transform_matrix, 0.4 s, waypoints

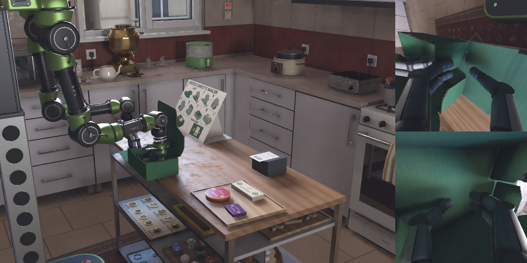R 466 -79 831, 2 53 -85, -4 85 53, 30, tips 0 -24 146, 12 23 146, -12 23 147. L 421 72 843, 2 -67 -74, -1 74 -67, 29, tips 0 24 145, 12 -22 146, -12 -23 146. Base. Camera -244 -1893 1631, 43 84 -32, 89 -46 0
right matrix: -0.999 -0.040 0.020 0.466 -0.023 0.850 0.526 -0.079 -0.038 0.525 -0.850 0.831; gripper: 0.030; thumb: 0.000 -0.024 0.146; index: 0.012 0.023 0.146; middle: -0.012 0.023 0.147
left matrix: -1.000 -0.011 0.017 0.421 -0.020 0.743 -0.669 0.072 -0.005 -0.669 -0.743 0.843; gripper: 0.029; thumb: 0.000 0.024 0.145; index: 0.012 -0.022 0.146; middle: -0.012 -0.023 0.146
base: 0.000 0.000 0.000

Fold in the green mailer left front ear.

right matrix: -0.999 -0.039 0.019 0.465 -0.024 0.850 0.527 -0.081 -0.037 0.526 -0.850 0.823; gripper: 0.056; thumb: 0.000 -0.051 0.148
left matrix: -1.000 -0.013 0.017 0.401 -0.021 0.742 -0.670 0.029 -0.004 -0.670 -0.742 0.843; gripper: 0.030; index: 0.012 -0.024 0.147; middle: -0.012 -0.024 0.147
